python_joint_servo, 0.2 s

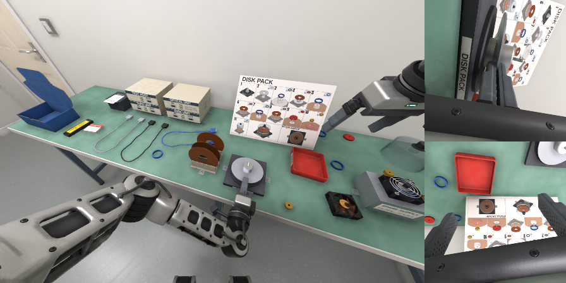R joints 97 82 -78 121 -90 92 -141, 396 -350 307, 30 0 -96, 0 100 0, 110. L joints 48 -5 -123 80 -38 -88 28, 390 -126 42, 95 -31 -8, 8 -3 100, 1. Torso joints 463. Base. Head 0 46. Camera 121 0 536, 70 0 -72, 0 -100 0
right.servo_j([1.692, 1.432, -1.365, 2.106, -1.575, 1.605, -2.470])
right.gripper.move(0.110)
left.servo_j([0.830, -0.092, -2.154, 1.389, -0.661, -1.544, 0.489])
left.gripper.move(0.001)
torso.move(0.463)
base.move(0.000, 0.000, 0.000)
head.move(0.000, 0.798)

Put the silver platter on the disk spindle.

right.servo_j([1.657, 1.446, -1.384, 2.061, -1.622, 1.571, -2.453])
left.servo_j([0.832, -0.089, -2.158, 1.395, -0.664, -1.540, 0.490])
left.gripper.move(0.016)
